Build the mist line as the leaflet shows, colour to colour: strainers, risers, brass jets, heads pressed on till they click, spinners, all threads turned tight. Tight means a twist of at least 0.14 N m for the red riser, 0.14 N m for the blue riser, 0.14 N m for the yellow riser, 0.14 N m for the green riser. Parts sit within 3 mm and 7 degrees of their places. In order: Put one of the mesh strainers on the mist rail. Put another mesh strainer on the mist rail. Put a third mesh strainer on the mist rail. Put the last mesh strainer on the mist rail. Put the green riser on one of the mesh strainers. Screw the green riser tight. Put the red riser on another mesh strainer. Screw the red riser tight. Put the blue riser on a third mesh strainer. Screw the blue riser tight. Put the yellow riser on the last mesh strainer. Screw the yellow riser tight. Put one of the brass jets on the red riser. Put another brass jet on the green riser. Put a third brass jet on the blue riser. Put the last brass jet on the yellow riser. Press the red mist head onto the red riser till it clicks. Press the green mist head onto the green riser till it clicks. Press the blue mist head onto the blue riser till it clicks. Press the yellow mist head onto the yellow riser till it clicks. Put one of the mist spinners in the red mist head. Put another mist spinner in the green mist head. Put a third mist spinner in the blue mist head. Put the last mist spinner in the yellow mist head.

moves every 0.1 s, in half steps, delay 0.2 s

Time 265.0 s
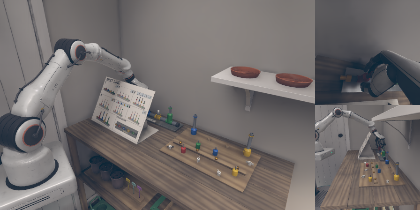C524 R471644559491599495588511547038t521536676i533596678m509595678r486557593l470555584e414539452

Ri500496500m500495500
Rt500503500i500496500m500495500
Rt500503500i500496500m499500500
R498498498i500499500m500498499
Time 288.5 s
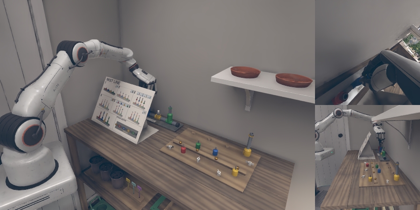C524 R489626546500600499600500494008t519549677i534577678m508580677r486561579l469559572e415537450

R499496494502422500500t500494499i500510500m500507500r500499502l501498503
R499496494504428501500t501494500r500499505l500498505
R499496496504436501500t502497501m501504501r500498505l501496505
R501496494502444500500t501501501r500498509l501498507
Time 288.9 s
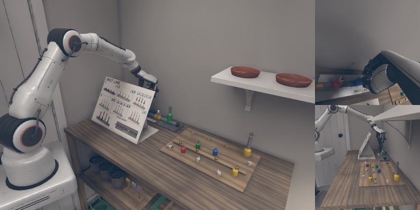C524 R488626546500600499587501550021t520544676i534586678m508586677r486560582l469558575e415527439

R501496496502452500500t501502500l501500505
R501496496502456502500i499500500r500499507l501500505
R501496496503460503500r500500503
R501496496504462501500r500500502l500500502
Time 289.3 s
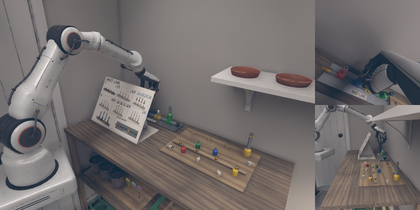C524 R488626545501600499565501576022t521545677i534588678m509588678r486558591l470556582e417526435

R501498496502460500500l500500501
R501498496502458502500
R501498496502456502500
R500496498502452502500
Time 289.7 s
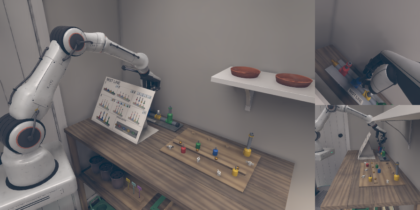C524 R488626545501600499540501592021t521545676i533588678m509588678r486557594l469555584e421526434

R500496498502458502500
R500498498502478502500
R498496498502492502500
hold
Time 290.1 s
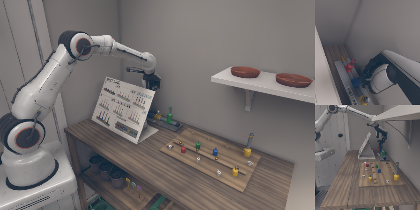C524 R489626545500600499510501599021t521545676i533588678m509588678r486557594l470555584e426530435

hold
R501500496500502500500t500504500i500495500m500495500
R499498496500504500500m500494500
R498498498500506500500t500504500i500494500m500494500
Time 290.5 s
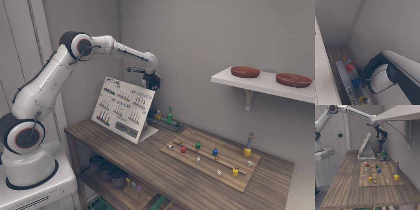C524 R489626545500600499509501600021t521545676i533588678m509587678r486557594l470555584e427531435

Rt500504500i500494500m500494500
R498498498500504500500t500504500i500494500m500494500
R498498498500506500500t500499500i500499499m500497499
Rt501505498i499497498m500497498r500500499l501500499
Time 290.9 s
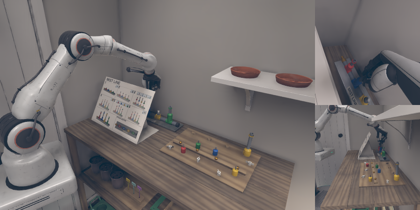C524 R489626545500600499513501599008t521550677i534580679m509579679r486557594l470555584e427530435

R499498496500504500500t501511497i499495498m499495497r500500496l501501497
R499496496502504500500t501513496i499494498m499494497l501501496
R498496498502504500500t501509497i499495498m500495497r500500496l501501496
R500496498500506500500t501509497i499494498r500500496l501501496
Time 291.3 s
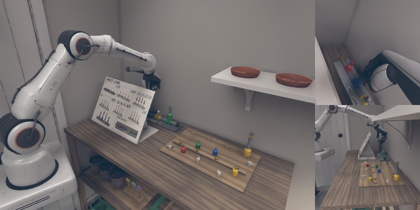C524 R488626545500600499516501599006t521552676i534580678m509578678r486557591l470556582e426530435

R500496498500508498500m500495498r500500496
R498496498500522498500t502510497r500501496l500501497
R498496498500536500500t502511497r500501496l500501497
R498498498500542500500t502512497m499494498r499501496l500501497
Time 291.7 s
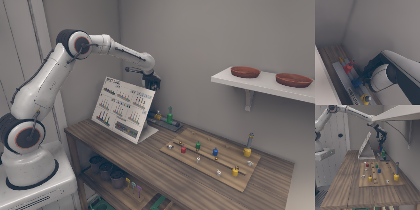C524 R488626545500600500525500597006t521552676i534579678m509578678r486558586l470557577e424528434

R498498498500540498500t503513496i498494498m499493497r499501496l500501497
R498498498498538498500t503514496
R498498498498538500500r500502498l500501498
R500498498500538500500i499493498
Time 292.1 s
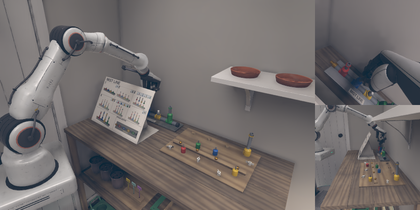C524 R488626545499600500550500587005t520552676i534579678m509578678r486559581l469559573e421526434

R498498498500540498500r500502499
R498498498498544498500
R498500500498550500500
R500498500498560500500
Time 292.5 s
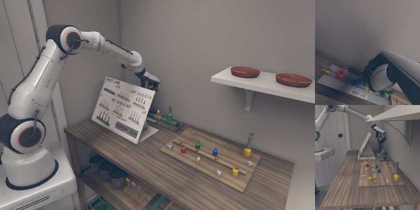C524 R488626545499600501573500568005t520552676i534578678m508578678r486561580l469559572e417525435

R500498500497570497500
R500498500497578497500
R500498500498582498500t505514496
R502498498498578500500
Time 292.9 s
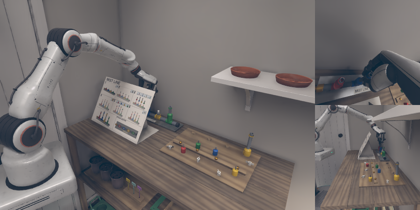C524 R488626546499600501596501527005t520552676i534578678m508578678r486561580l469559572e414529441

R502498498496568499500
R500498500496544499500
hold
R500498498
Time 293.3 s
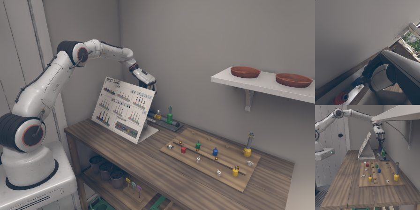C524 R488626546500600500596500471005t520552676i534577678m508578678r486561580l469559572e415544455

R500498498500500500500
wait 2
R500498498500498500500t505512496i498495498
R502498498500492500500t502505499i499498499m500498499
R503498497500466500500t500499500i501500500m500501500
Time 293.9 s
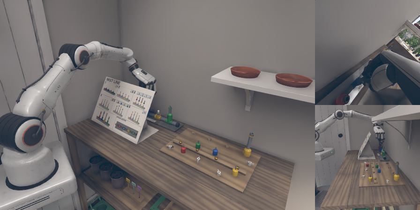C524 R488626546501600500595500470005t520552676i534577678m508578678r486561580l469559572e415544456

R501498496500440500500t500499500i500501500
R501498496500426500500t500499500i500502500m500503500
R499498496502420500500t500499500i500503500m500503500
R499496496502422500500t500496499i500505500m500506500r500500501l500500501
